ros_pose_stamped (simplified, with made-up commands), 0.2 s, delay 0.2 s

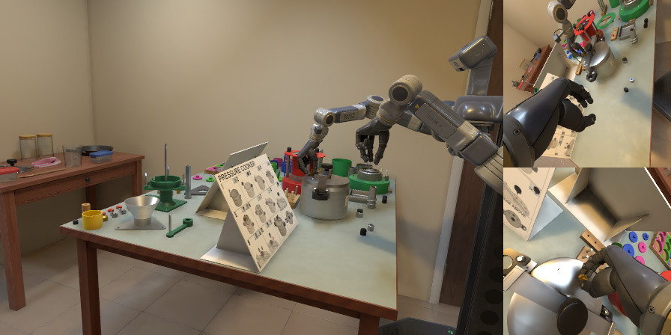R 597 13 175, -35 -2 -94, 94 6 -35, 9, tips 14 33 124, 24 56 126, 7 58 125, -10 42 60, -21 40 54. L 359 352 312, 0 0 -100, -62 79 0, 21, tips 15 -29 124, 24 -65 125, 6 -65 126, -10 -40 66, -22 -39 60. Base. Camera 368 1457 493, 32 -92 -21, -94 -33 4
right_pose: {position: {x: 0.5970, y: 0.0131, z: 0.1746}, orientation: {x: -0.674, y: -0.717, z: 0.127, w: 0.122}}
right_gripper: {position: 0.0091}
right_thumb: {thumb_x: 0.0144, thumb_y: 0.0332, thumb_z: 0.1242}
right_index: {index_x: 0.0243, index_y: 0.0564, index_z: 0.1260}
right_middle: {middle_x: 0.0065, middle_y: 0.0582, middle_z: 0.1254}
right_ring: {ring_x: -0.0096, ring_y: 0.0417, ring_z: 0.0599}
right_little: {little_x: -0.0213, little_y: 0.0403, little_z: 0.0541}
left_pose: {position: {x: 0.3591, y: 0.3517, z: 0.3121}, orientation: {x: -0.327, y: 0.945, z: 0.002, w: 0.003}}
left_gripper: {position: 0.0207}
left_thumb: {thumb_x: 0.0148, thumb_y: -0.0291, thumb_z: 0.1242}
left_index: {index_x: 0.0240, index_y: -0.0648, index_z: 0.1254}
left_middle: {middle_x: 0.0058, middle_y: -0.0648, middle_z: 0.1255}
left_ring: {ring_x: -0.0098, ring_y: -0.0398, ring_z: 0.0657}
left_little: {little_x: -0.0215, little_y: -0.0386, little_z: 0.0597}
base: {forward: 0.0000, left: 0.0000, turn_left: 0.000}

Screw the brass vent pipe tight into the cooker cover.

right_pose: {position: {x: 0.5941, y: 0.0101, z: 0.1730}, orientation: {x: -0.914, y: -0.367, z: 0.067, w: 0.161}}
right_gripper: {position: 0.0000}
right_thumb: {thumb_x: 0.0166, thumb_y: 0.0390, thumb_z: 0.1230}
right_index: {index_x: 0.0231, index_y: 0.0515, index_z: 0.1244}
right_middle: {middle_x: 0.0061, middle_y: 0.0520, middle_z: 0.1233}
right_ring: {ring_x: -0.0096, ring_y: 0.0408, ring_z: 0.0611}
right_little: {little_x: -0.0213, little_y: 0.0402, little_z: 0.0551}
left_pose: {position: {x: 0.3588, y: 0.3516, z: 0.3121}, orientation: {x: -0.327, y: 0.945, z: 0.002, w: 0.003}}
left_gripper: {position: 0.0211}
left_thumb: {thumb_x: 0.0147, thumb_y: -0.0292, thumb_z: 0.1243}
left_middle: {middle_x: 0.0058, middle_y: -0.0647, middle_z: 0.1256}
left_ring: {ring_x: -0.0099, ring_y: -0.0403, ring_z: 0.0655}
left_little: {little_x: -0.0211, little_y: -0.0391, little_z: 0.0594}
base: {forward: -0.0001, left: 0.0000, turn_left: 0.000}
